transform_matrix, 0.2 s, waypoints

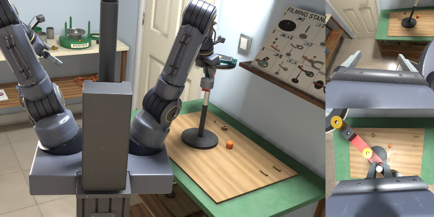R 347 -452 1138, 18 -33 -93, -88 -48 0, 19. L 371 205 1193, 46 -61 -64, -87 -45 -20, 110. Base. Camera -1135 33 1717, 88 -18 -44, -15 -98 10
right matrix: 0.448 -0.876 0.179 0.347 -0.812 -0.483 -0.327 -0.452 0.373 0.001 -0.928 1.138; gripper: 0.019
left matrix: 0.162 -0.872 0.462 0.371 -0.655 -0.445 -0.610 0.205 0.738 -0.203 -0.644 1.193; gripper: 0.110
base: 0.000 0.000 0.000

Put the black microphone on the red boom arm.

right matrix: 0.447 -0.876 0.181 0.347 -0.813 -0.483 -0.325 -0.452 0.372 -0.001 -0.928 1.137; gripper: 0.031
left matrix: 0.162 -0.872 0.462 0.371 -0.655 -0.445 -0.610 0.205 0.738 -0.204 -0.643 1.193
